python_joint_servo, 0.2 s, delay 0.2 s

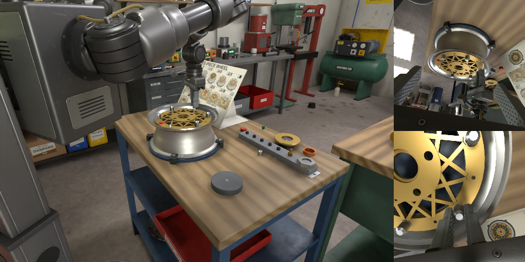R joints 107 17 -119 92 -65 16 -159, 561 -166 147, 0 0 -100, 60 80 0, 16. L joints 104 32 -92 89 -66 41 51, 535 110 306, -21 -60 -77, 94 -33 0, 110. Torso joints 795. Base. Camera -295 -621 477, 80 42 -43, 46 -89 -1
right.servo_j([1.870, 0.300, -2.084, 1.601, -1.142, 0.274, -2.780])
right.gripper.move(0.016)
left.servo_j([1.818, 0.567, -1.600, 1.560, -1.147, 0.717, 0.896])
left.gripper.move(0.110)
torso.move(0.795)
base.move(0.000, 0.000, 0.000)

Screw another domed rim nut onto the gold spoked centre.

right.servo_j([1.833, 0.310, -2.043, 1.590, -1.177, 0.243, -2.497])
right.gripper.move(0.000)
